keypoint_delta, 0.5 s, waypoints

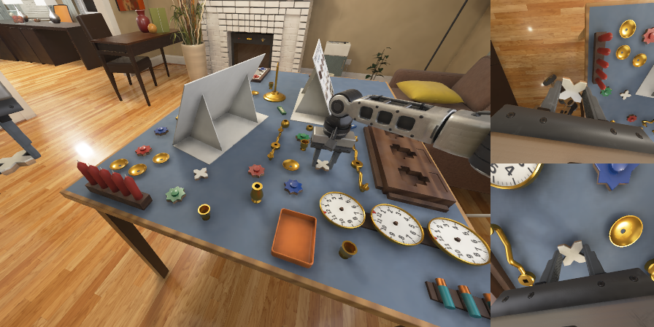R 255 416 456, 0 100 1, -96 0 26, 40. L -394 208 240, 0 100 0, 58 0 81, 40. Base. Camera 442, 0 67 74, 100 0 0

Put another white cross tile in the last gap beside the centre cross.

R420379462491500521507500480 L500500500494500492506500508 B500500500
